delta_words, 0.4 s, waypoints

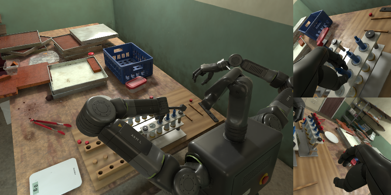R 315 616 932, -34 94 6, -93 -34 16, 35, tips 15 21 125, 23 72 125, 6 72 125, -10 40 66, -21 39 60. L 76 704 705, 1 100 6, 0 6 -100, 6, tips 15 -36 123, 24 -58 125, 6 -58 124, -10 -43 56, -22 -42 51. Base. Camera 886, 0 62 78, 100 -1 0

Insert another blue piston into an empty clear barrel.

R right 0 open 1t500500500i500500500m501501500r500500500l500500500 L down 1 tipaway 0 open 11t500507500i500493500m500493500r500501501l500500500 B500500500
